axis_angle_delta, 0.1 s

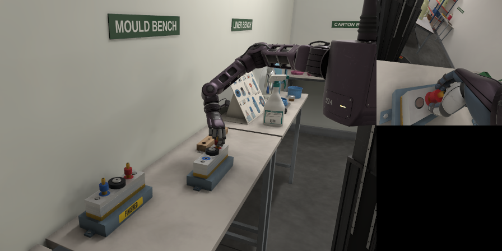R 369 -326 118, 3 1 -100, -7 100 1, 31, tips 13 18 105, 20 61 105, 5 61 106, -8 34 55, -18 32 50. Base. Camera 703 755 559, -19 -93 -32, -98 19 0

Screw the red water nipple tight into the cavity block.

position: 0.0 0.0 0.0; gripper: 2.2; thumb: 0.0 0.4 0.0; index: 0.0 -0.5 0.0; middle: 0.0 -0.5 0.0; ring: 0.0 0.0 0.0; little: 0.0 0.0 0.0
base: 0.0 0.0 0.0
